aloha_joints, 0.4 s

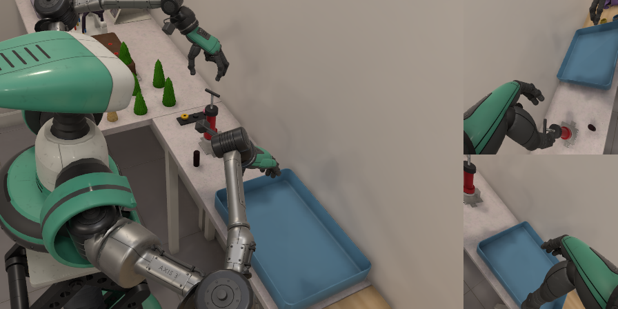R joints 102 62 -78 132 -103 76 -131, 418 -117 265, 0 0 -100, 92 40 0, 96, tips 15 -12 123, 21 106 124, 4 106 125, -13 107 122, -28 104 102. L joints -4 111 29 113 119 -61 -4, 451 269 337, -1 0 -100, -82 57 1, 62, tips 15 -8 124, 24 -85 125, 7 -85 125, -10 -40 66, -21 -39 59. Torso joints 267. Base. Camera 8 -799 1057, 34 66 -67, 91 -40 7
[-0.077, 1.941, 0.500, 1.967, 2.072, -1.059, -0.065, 0.64, 0.015, -0.008, 0.124, 0.024, -0.085, 0.125, 0.007, -0.085, 0.125, -0.010, -0.040, 0.066, -0.021, -0.039, 0.059, 1.777, 1.091, -1.354, 2.307, -1.803, 1.327, -2.293, 1.00, 0.015, -0.012, 0.123, 0.021, 0.106, 0.124, 0.004, 0.106, 0.125, -0.013, 0.107, 0.122, -0.028, 0.104, 0.102, 0.267, 0.000, 0.000, 0.000]

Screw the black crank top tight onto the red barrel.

done
